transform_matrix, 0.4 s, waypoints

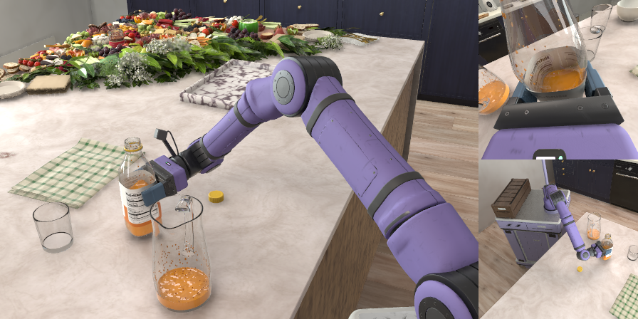R 770 -598 121, 80 58 -14, 58 -81 1, 73. Camera 570 497 792, -3 -88 -48, -100 4 -2
matrix: 0.110 0.583 0.805 0.770 0.089 -0.812 0.576 -0.598 0.990 0.008 -0.141 0.121; gripper: 0.073

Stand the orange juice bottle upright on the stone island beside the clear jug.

matrix: 0.108 0.583 0.805 0.769 0.087 -0.812 0.577 -0.599 0.990 0.008 -0.138 0.105; gripper: 0.070
